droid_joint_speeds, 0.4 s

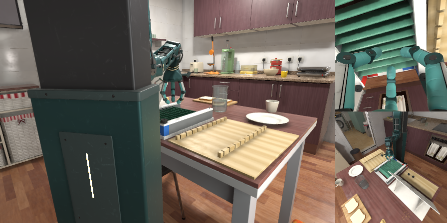R joints 10 -3 113 15 -74 157, 420 -31 135, -1 -1 -100, -97 -24 1, 39, tips 0 -28 152, 24 14 152, -24 14 152. Torso joints 794. Base. Camera -450 -238 322, 93 25 -26, 26 -97 -2

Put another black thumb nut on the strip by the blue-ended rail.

[-0.61, 0.24, -0.28, -0.07, 0.08, 0.14, 0.73, 0.000, 0.000, 0.000, 0.000, 0.000, 0.000, 0.000, 0.000, 0.000, 0.000, 0.001, 0.000, -0.001]
